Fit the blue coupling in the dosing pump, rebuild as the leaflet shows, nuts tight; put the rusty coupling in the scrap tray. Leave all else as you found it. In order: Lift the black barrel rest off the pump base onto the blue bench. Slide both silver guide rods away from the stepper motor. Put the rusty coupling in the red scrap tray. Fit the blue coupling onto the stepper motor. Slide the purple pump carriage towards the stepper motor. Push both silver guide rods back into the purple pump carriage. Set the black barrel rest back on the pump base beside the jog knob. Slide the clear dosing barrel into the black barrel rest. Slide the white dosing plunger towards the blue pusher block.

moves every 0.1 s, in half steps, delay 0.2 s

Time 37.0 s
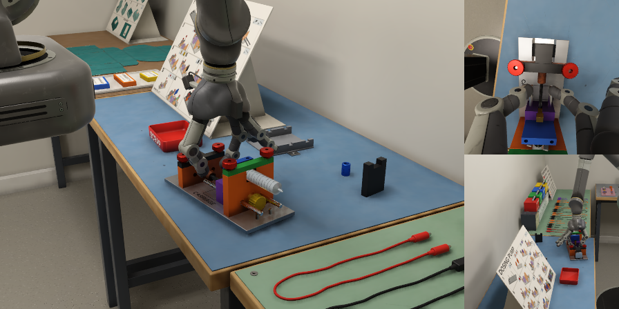C522 R491606501490599513580500561029t500472675i530622659m500524677r470622659e481444467

R493520511508500505500t500500501m500504501
R498530505i500505496r500505496
R499528503501500502500
hold
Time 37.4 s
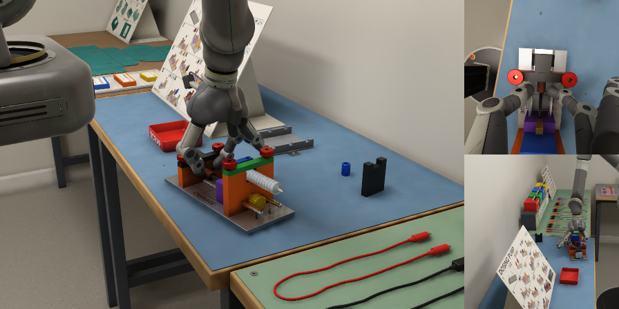C522 R489609504486597519579499561025t500474675i530620661m500522677r470620661e489449463

R499502498
hold
hold
R500502500t500506500m500496501
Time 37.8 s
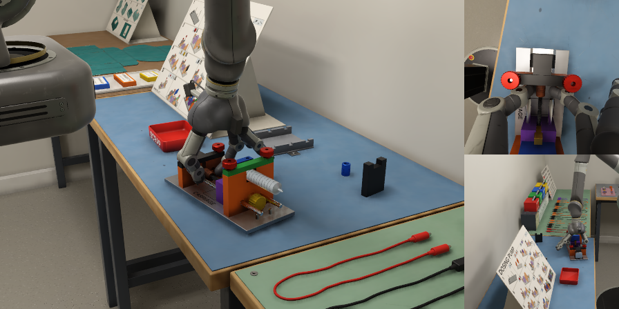C522 R489612504485597519580500561028t500473676i530625657m500524678r470625657e491450463

hold
Rt500506500m500495500
Rt500505500m500494500
Rt500502499i500499500m500496499r500499500
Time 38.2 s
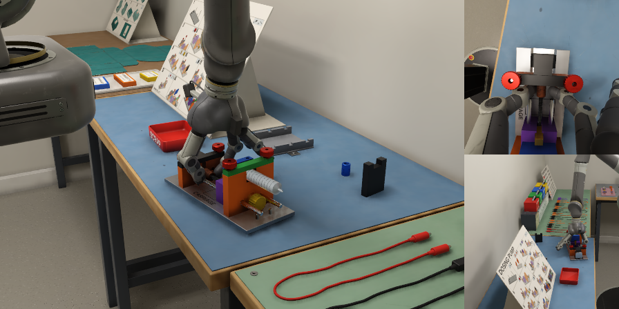C522 R489613504485597519580500561022t500477676i530625657m500522678r470625657e491451463

Rt500505498i500497503m500493497r500497503
Rt500508497i500493506m500488495r500493506
R501500497t500509496i500493506m500487494r500493506
R507500491499500498500t500510496i500492506m500487495r500492506
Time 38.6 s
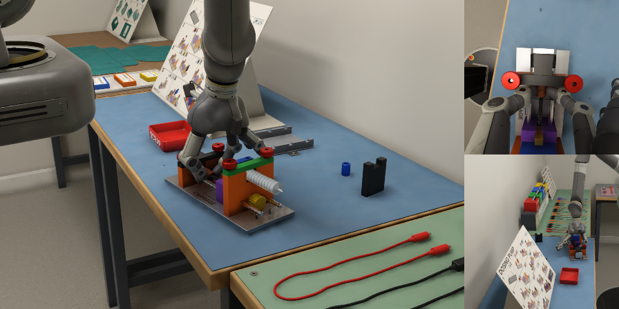C522 R489613504485597519580500561014t500480676i530624658m500518678r470624658e491451463

R513500482497500497500i500492506r500492506
R514498480494500496500i500492506r500492506
R514498482494500496500i500492505r500492505
R514500482494500496500i500492505r500492505
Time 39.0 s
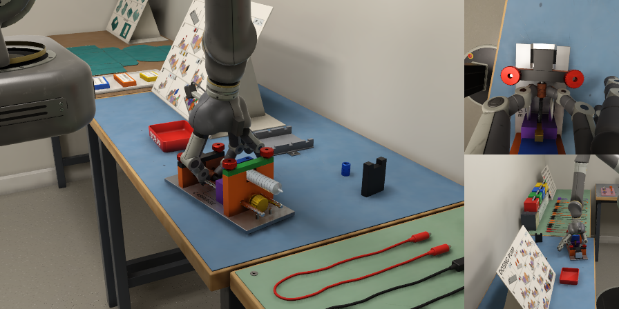C522 R490613502487597518580500561012t500481675i530615665m500517677r470615665e491450463

R513500482i500492505r500492505
R507500489497500499500i500492505r500492505
hold
R494500507502500499500
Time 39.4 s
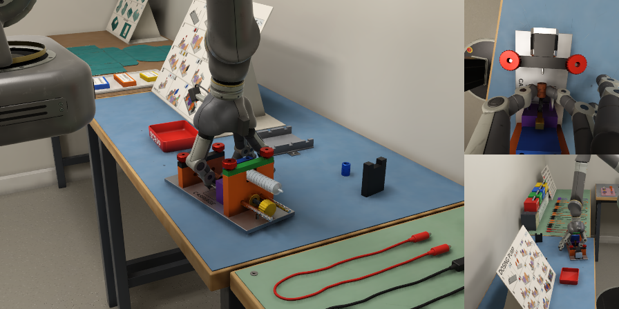C522 R493613497489598515580500561012t500481675i530604672m500517677r470604672e489449465

R489498515503500501500
R489494515503500503500
R490486514503500503500
R494476507
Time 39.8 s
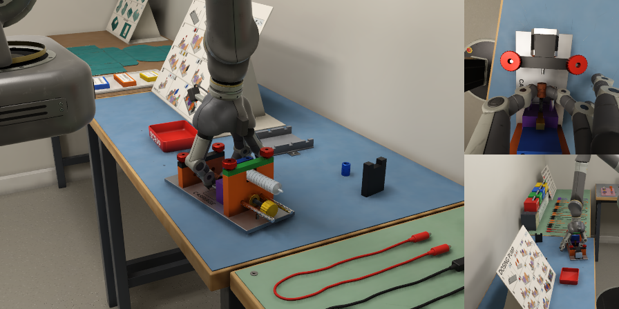C522 R492612499489598515580500561012t500481675i530599675m500517677r470599675e489449465

R497472503
R500480500
hold
hold
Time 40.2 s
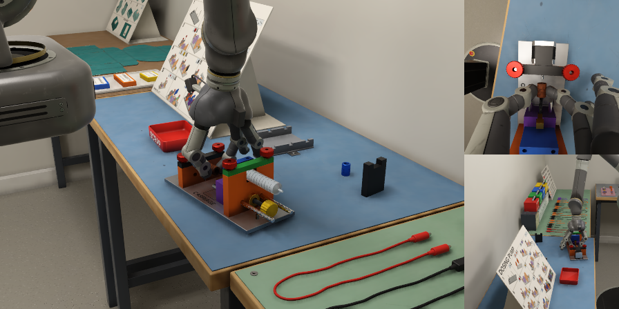C522 R491608501488598517580500561012t500481675i530599675m500517677r470599675e486446464

hold
R500476500
R498450505500498500500e452460499
R490436523499492496500
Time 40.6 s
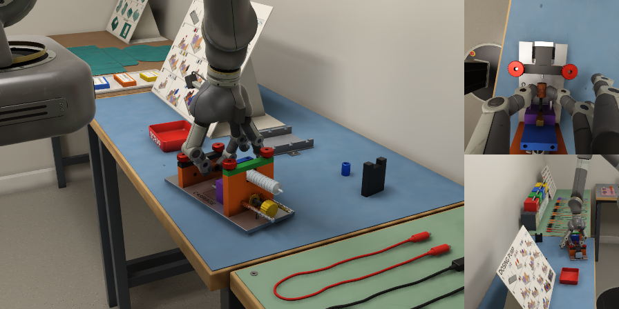C522 R491607501487598516580500561012t500481675i530599675m500517677r470599675e484443463

R481432546495486493500
R475436565495478491500e413464529
R471444575493474488500e420476530
R469464582492472486500
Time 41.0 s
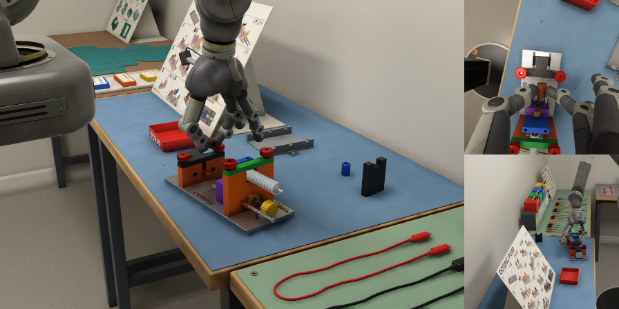C522 R488592508490598514575498567012t500481675i530599675m500517677r470599675e466434467

R465486588492470486500
R464510591494468485500
R464526591496468484500
R464534591498468484500
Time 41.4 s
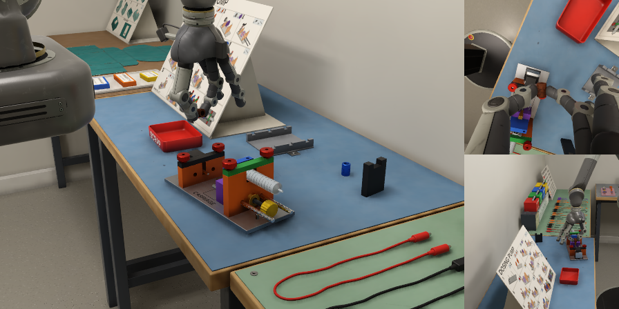C522 R482586523497600508560495580012t500481675i530599675m500517677r470599675e455433474

R464538591500468483500
R463538589500468483500
R462538587500468483500
R464538586502468482500
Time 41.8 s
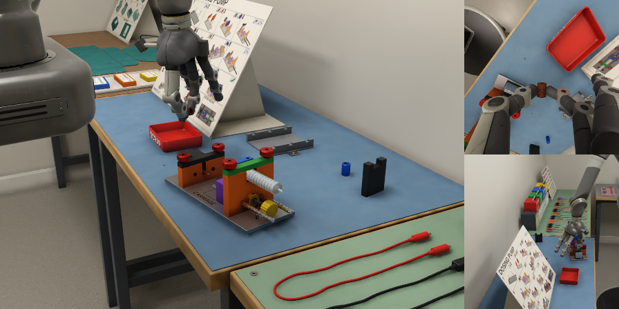C522 R473594546508599506535491593012t500481675i530599675m500517677r470599675e442445493

R466538586504466483500
R472532573505472485500
R479524553505480490500
R489512528502488495500
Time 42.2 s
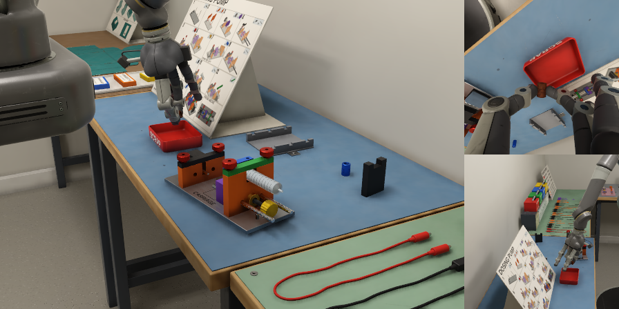C522 R465602565518598510509488599012t500481675i530599675m500517677r470599675e430456504

R497504508
hold
hold
R502516499502500499500
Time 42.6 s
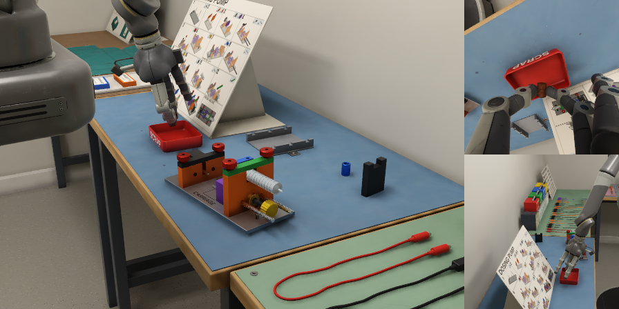C522 R463605571521597513502487599012t500481675i530599675m500517677r470599675e428459506

R502532499
R500540500
R500536500
R500528500
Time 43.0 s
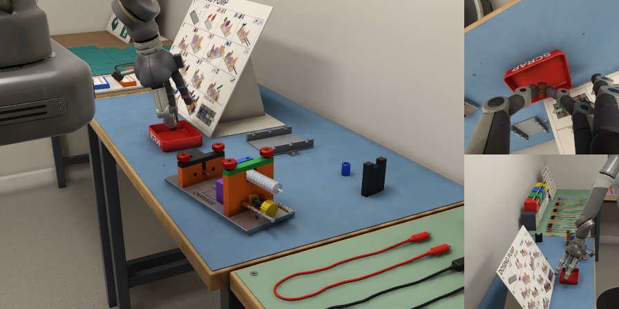C522 R463609571521597513502486599012t500481675i530599675m500517677r470599675e428463509

R500518500
R499508498
hold
hold
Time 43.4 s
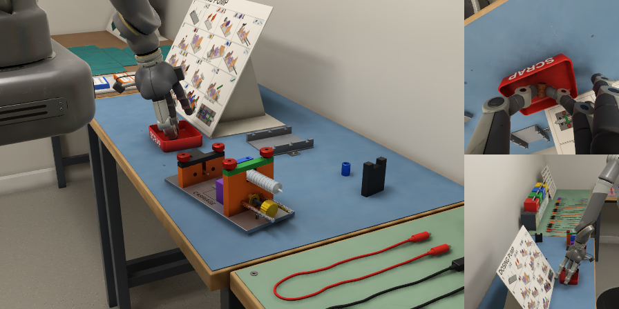C522 R463615571521597513501486599012t500481675i530599675m500517677r470599675e428466510

hold
Rt500507497m500491497
R500498500t500502499m500497499
Rt500499500m500501500
Rt500498500m500502500
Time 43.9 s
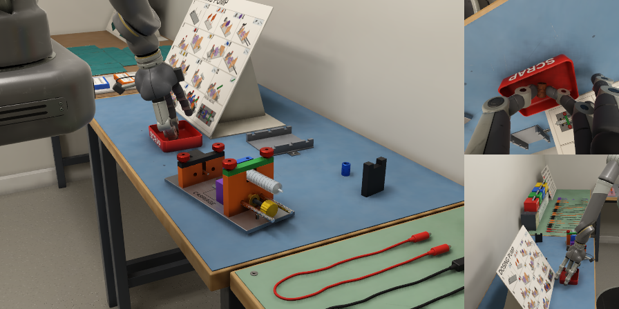C522 R463615571521597513502486599013t500481675i530599675m500517677r470599675e428466510

Rt500497500m500503500
Rt500496500m500504500
Rt500494500i500512492m500505500r500512492
R500492500i500518488r500518488
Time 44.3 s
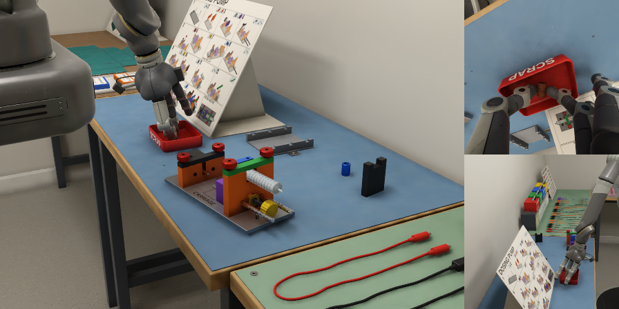C522 R463615571521597513501486599018t500478676i530599675m500520677r470599675e428466510

R502470499500502500500t500496500i500519487m500503500r500519487
R507446495i500514489r500514489
R521428488500506500500i500509493r500509493
R539420479497510499500
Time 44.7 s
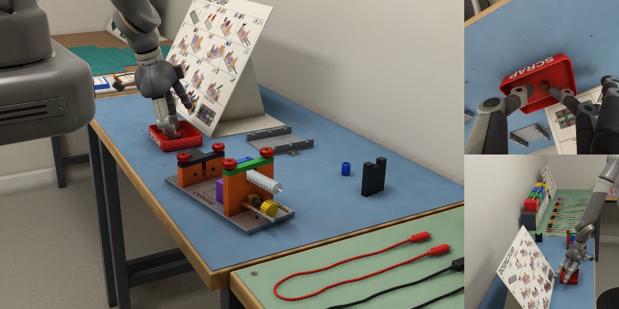C522 R464610571522597513502486599028t500473676i530617663m500525677r470617663e428461508

R552416474497514497500i500503498r500503498
R557418470497516497500
R558418467495516498500
R564420465495518498500i500501499r500501499
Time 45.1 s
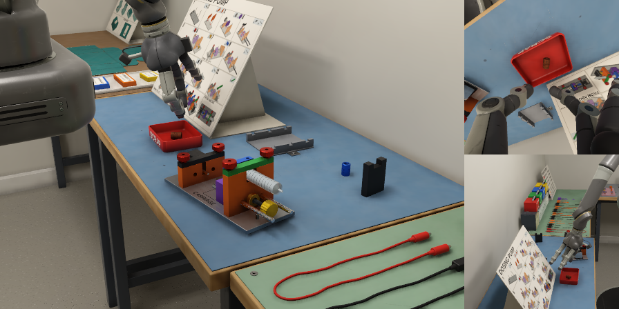C522 R473593566524596511510486599029t500472676i530624658m500525677r470624658e431449499

R569430463495520498500
R577444460494522496500
R586464457494524496500i500502498r500502498e514494491
R591480453494524496500
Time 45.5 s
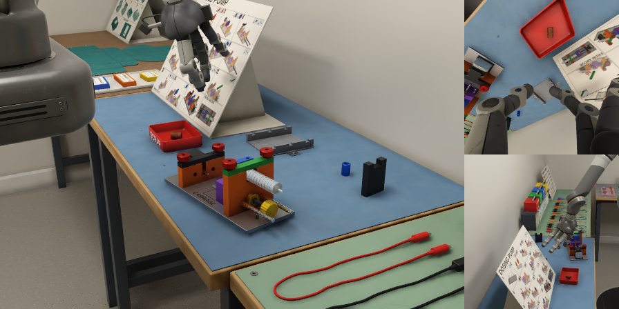C522 R487576558527596504524489596029t500472676i530623658m500525677r470623658e434441491

R593492452494526496500
R593498452494526496500
R592502450493526498500
R594502449493526498500
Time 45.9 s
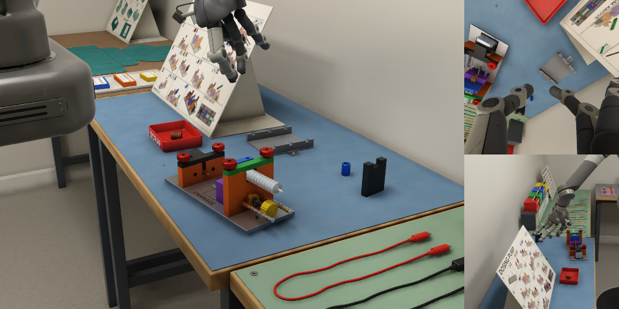C522 R507572547529596495542492590029t500472676i530623659m500525677r470623659e441443492

R594508449495524498500
R591518453494524496500
R586534455494524496500i500503497
R581552459495522498500
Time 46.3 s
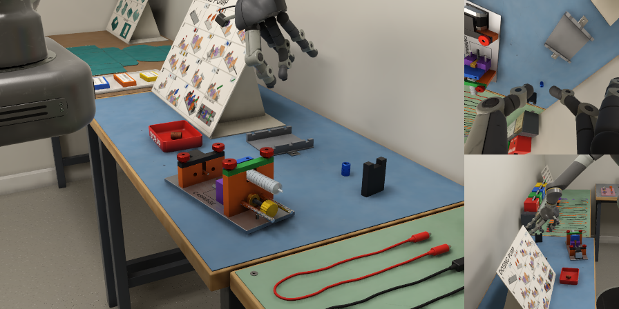C522 R528573536528595485559496581029t500472676i530623659m500525677r470623659e451449495

R573566462496520500500
R568574464496518500500
R565576467497516497500
R559574469497516499500
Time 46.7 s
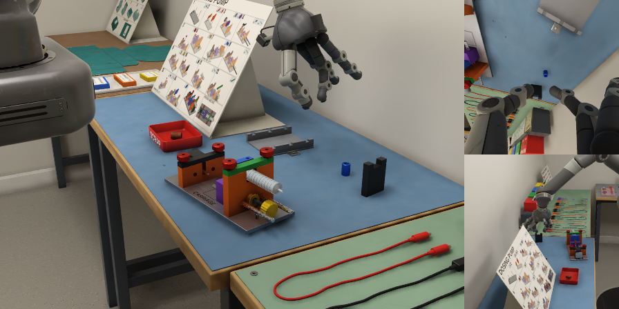C522 R544584528526594477570498571029t500472676i530622659m500525677r470623659e461460499

R548560473497514499500
R535542480499508498500
R516520492r500503497
hold
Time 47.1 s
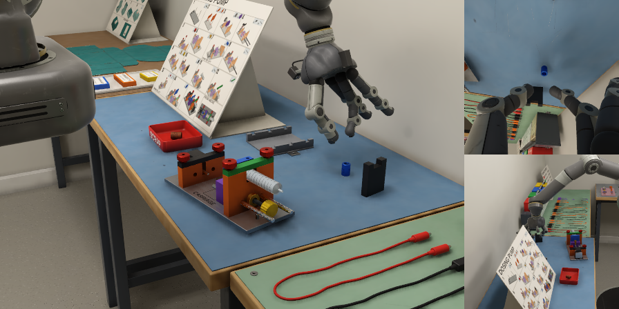C522 R558601520523593470579500561029t500472676i530622659m500525677r470623659e474477502

R500498500
hold
hold
R500516500
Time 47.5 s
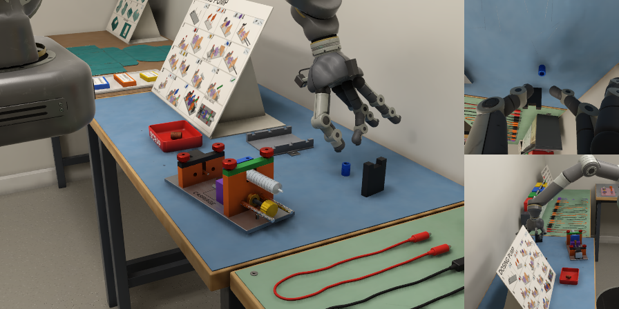C522 R559602520523593471579500561029t500472676i530622659m500525677r470622659e474478502

R499534503500502500500
R501548502
R501550502
R500542500
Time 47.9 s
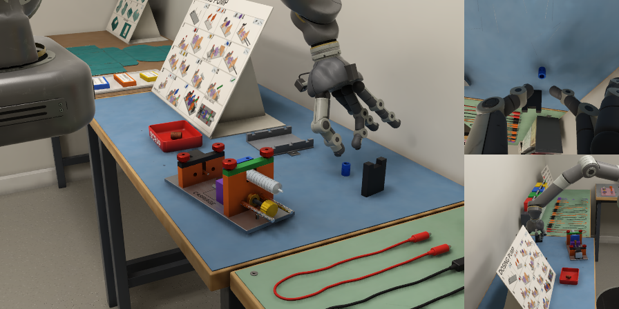C522 R559607520523593470580500560029t500472676i530622659m500525677r470622659e476483503

R500530500
R499516498
hold
R500498500
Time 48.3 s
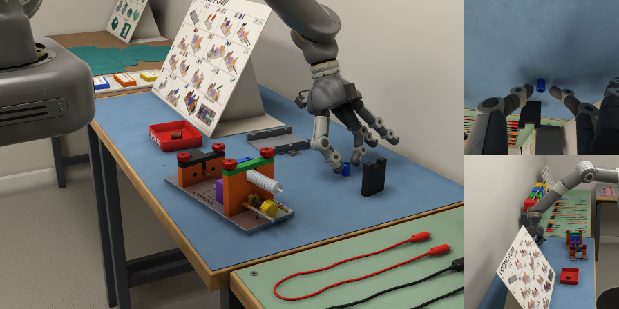C522 R559615520523593470580500560029t500472676i530622659m500525677r470622659e477487504

hold
Rt500504500i500502498m500497500r500502498
Rm500491500
R500502500498500501500t500504500
Rt500504500i500503497m500496500r500503497
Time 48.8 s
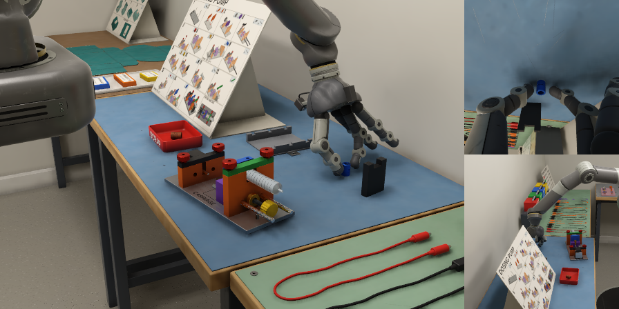C522 R559615520523593470580499560027t500474676i530622660m500524677r470622660e477488504

Rt500504500m500497500
Rt500504500
Rt500501500m500499500
Rt500502499i500502498m500495498r500502498
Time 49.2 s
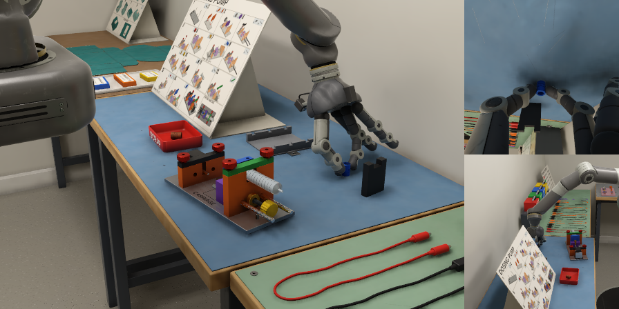C522 R559616520523593470580500560016t500478676i530621660m500517678r470621660e477488504

Rt500503498i500498502m500493497r500498502
Rt500504499i500495504m500493498r500495504
R499498498t500504499i500494505r500494505
R494490496506498504500i500494504r500494504
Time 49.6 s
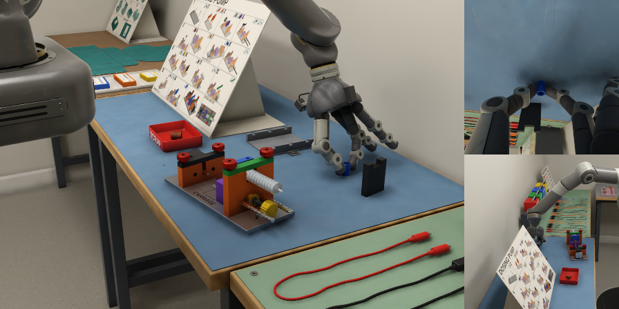C522 R559616520523593470580500560014t500479675i530618663m500516677r470618663e477488504

R485484495514498508500i500495504r500495504
R476486492522500513500t500504499i500496503r500496503
R467494493528500517500i500495503r500495503e531442452
R466498494529500519500i500499501r500499501
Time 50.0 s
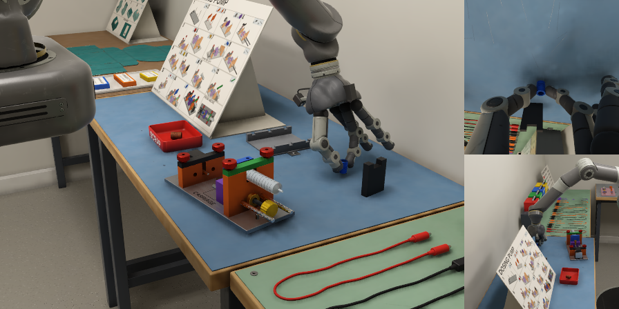C522 R556614519517596479579499561014t500479675i530612667m500516678r470612667e480480499

R463498493529500521500
R465498492531500520500r500498501
R467500491530502518500m500493498r500499500
R469504492528502517500
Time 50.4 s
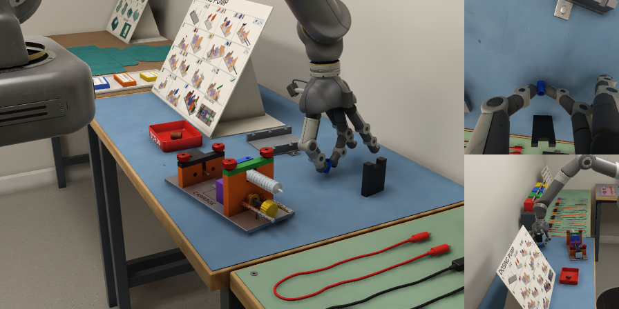C522 R547613518504600501579497561014t500479676i530609670m500516678r470610669e489469485

R474506495523500515500r500497502
R487508494509500507500r500494503
R500510494497500499500
R504510494493500494500
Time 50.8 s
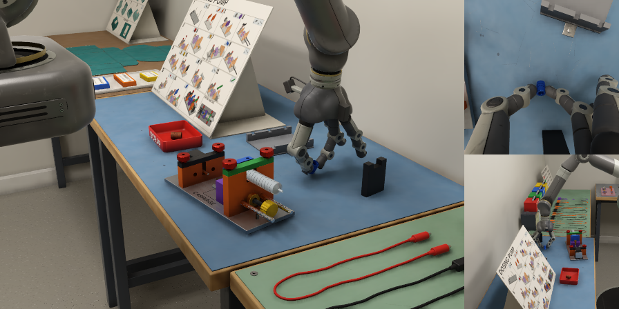C522 R542614517495599515580495560013t500479676i530610669m500516678r470607670e497467474

R505508492492500495500r500497502
R505506492491500493500
R504506494488500492500
R499504498486500490500
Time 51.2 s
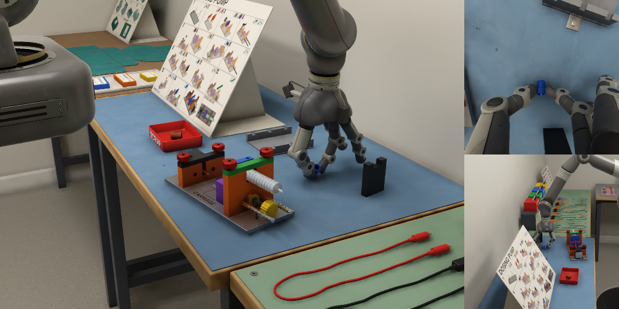C522 R544616515499600509580495560013t500479676i530610669m500516678r470601673e494468478

R500502500482500487500
R500502500482500486500
R500500500482500486500
R501502497484500487500
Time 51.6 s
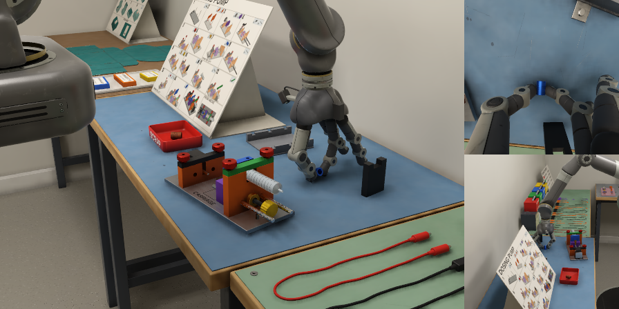C522 R544617515507600499579495561013t500479676i530610669m500516678r470600674e488468485

R502502499486500490500
R502502499491500493500
R500500500
R499490498
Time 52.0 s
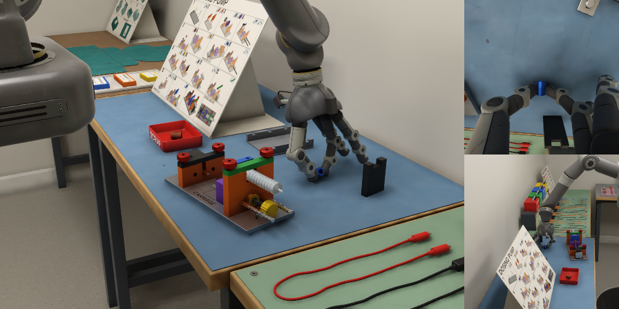C522 R544617514515598488579495561013t500479676i530610669m500516678r470600674e478472497

R499476498
R500470500
R500474500
R500486500
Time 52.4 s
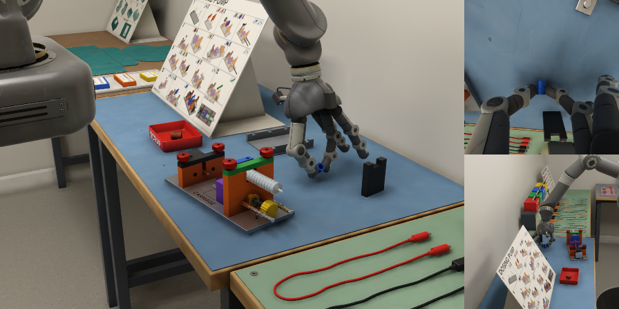C522 R544612514516598488579495561013t500479676i530610669m500516678r470600674e476468496

hold
hold
R476496492507500506500
R447490484514500514500
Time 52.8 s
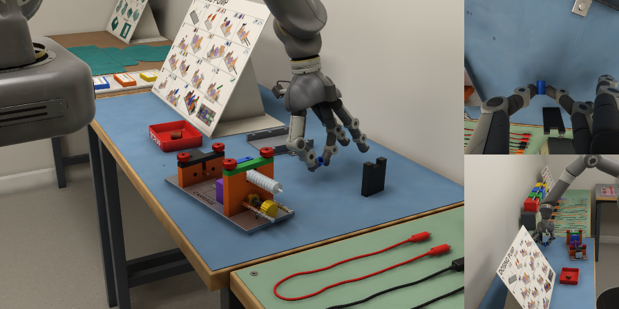C522 R544611514516598488579495561013t500479676i530610669m500516678r470600674e475467495

R426486474520502518500
R413484473523502521500
R406484471526502522500
R408486471526502522500
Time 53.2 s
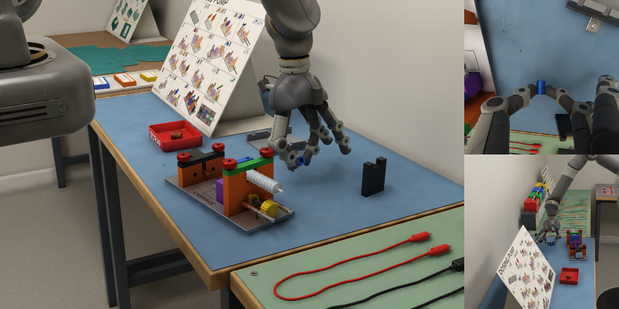C522 R529608510504600501580496560013t500479676i530610669m500516678r470600674e480456482

R408486471526500524500e545466399
R408484473526500524500e539476406
R408486473526500524500e536484409
R410488472524500523500e536494414
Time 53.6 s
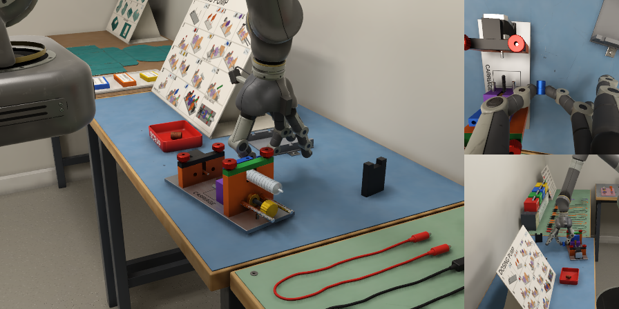C522 R508605504488597520581498559013t500479676i530610669m500516678r470600674e489447462

R430500479520500518500e539510428
R457514488513500512500
R479514495507500508500
hold
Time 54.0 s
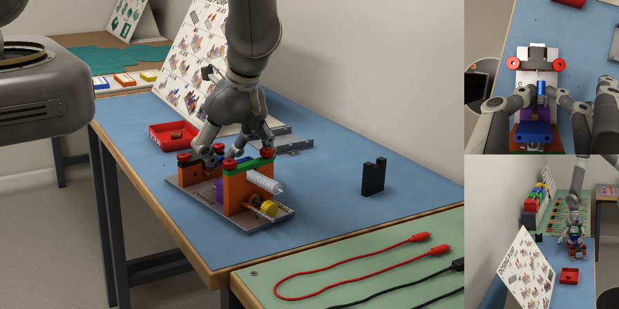C522 R493605500477591533581499559013t500479676i530610669m500516678r470600674e496448447

hold
hold
R500516500500502500500
R500530500
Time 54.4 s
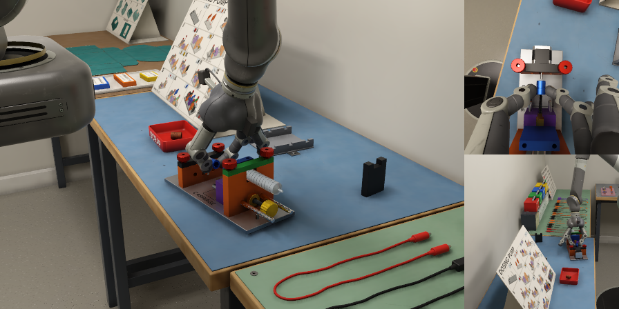C522 R492605500475591534581500559013t500479676i530610669m500516678r470600674e498449445

R500530500500502500500
R500524500
R498514501
hold
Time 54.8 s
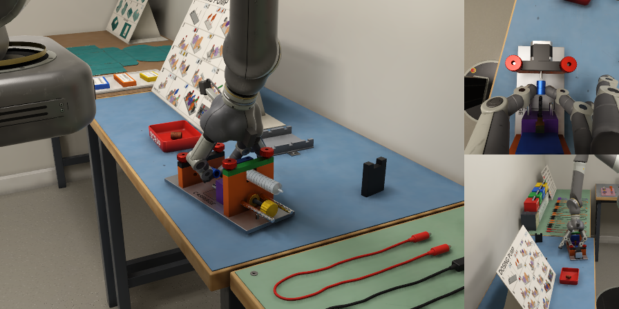C522 R492611500475591534582500558013t500479676i530610669m500516678r470600674e502454445

hold
R498498501
R497498503
R496500506
R494500507
